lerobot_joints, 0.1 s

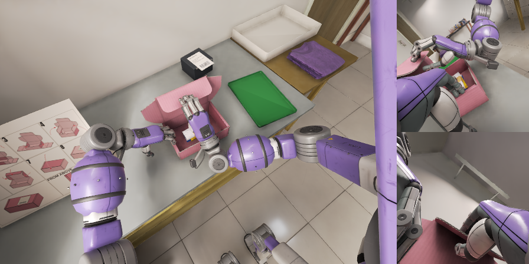R joints 66 23 -78 86 -88 -79 114, 597 -44 976, 100 -5 0, 0 0 100, 23, tips 15 31 123, 18 69 125, 4 69 125, -12 69 121. L joints 77 25 -38 71 86 -85 -67, 553 87 880, 0 -14 -99, 6 99 -14, 73, tips 15 -3 124, 21 -90 126, 4 -91 125, -13 -91 122. Torso joints 418. Base. Camera 243 101 1453, 44 -24 -87, -56 -83 -6
{"right_j1.pos": 66.4, "right_j2.pos": 23.2, "right_j3.pos": -78.3, "right_j4.pos": 86.4, "right_j5.pos": -87.8, "right_j6.pos": -79.2, "right_j7.pos": 114.4, "right_grip.pos": 24, "right_thumb_x.pos": 14.6, "right_thumb_y.pos": 31.4, "right_thumb_z.pos": 123.2, "right_index_x.pos": 18.1, "right_index_y.pos": 69.2, "right_index_z.pos": 125.3, "right_middle_x.pos": 4.1, "right_middle_y.pos": 69.3, "right_middle_z.pos": 124.9, "right_ring_x.pos": -12.4, "right_ring_y.pos": 68.5, "right_ring_z.pos": 121.4, "left_j1.pos": 77.2, "left_j2.pos": 25.3, "left_j3.pos": -37.7, "left_j4.pos": 71.2, "left_j5.pos": 86.4, "left_j6.pos": -85.4, "left_j7.pos": -67.0, "left_grip.pos": 76, "left_thumb_x.pos": 14.8, "left_thumb_y.pos": -2.9, "left_thumb_z.pos": 124.5, "left_index_x.pos": 21.3, "left_index_y.pos": -90.4, "left_index_z.pos": 125.7, "left_middle_x.pos": 4.3, "left_middle_y.pos": -91.0, "left_middle_z.pos": 125.3, "left_ring_x.pos": -12.6, "left_ring_y.pos": -90.8, "left_ring_z.pos": 121.6, "t1.pos": 418.0, "forward.pos": 0.0, "left.pos": 0.0, "turn_left.pos": 0.0}

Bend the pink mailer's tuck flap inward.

{"right_j1.pos": 65.5, "right_j2.pos": 24.3, "right_j3.pos": -76.7, "right_j4.pos": 89.9, "right_j5.pos": -80.9, "right_j6.pos": -75.0, "right_j7.pos": 110.7, "right_grip.pos": 36, "right_thumb_x.pos": 14.7, "right_thumb_y.pos": 24.5, "right_thumb_z.pos": 123.9, "right_index_x.pos": 22.1, "right_index_y.pos": 73.4, "right_index_z.pos": 124.3, "right_middle_x.pos": 4.6, "right_middle_y.pos": 74.6, "right_middle_z.pos": 124.9, "right_ring_x.pos": -11.7, "right_ring_y.pos": 75.0, "right_ring_z.pos": 120.8, "left_j1.pos": 77.4, "left_j2.pos": 24.8, "left_j3.pos": -38.9, "left_j4.pos": 70.1, "left_j5.pos": 85.0, "left_j6.pos": -85.5, "left_j7.pos": -66.9, "left_grip.pos": 76, "left_thumb_x.pos": 15.0, "left_thumb_y.pos": -3.2, "left_thumb_z.pos": 124.4, "left_index_x.pos": 21.3, "left_index_y.pos": -90.3, "left_index_z.pos": 125.8, "left_middle_x.pos": 3.3, "left_middle_y.pos": -90.2, "left_middle_z.pos": 126.9, "left_ring_x.pos": -12.6, "left_ring_y.pos": -91.0, "left_ring_z.pos": 121.6, "t1.pos": 417.5, "forward.pos": 0.1, "left.pos": 0.1, "turn_left.pos": 0.0}
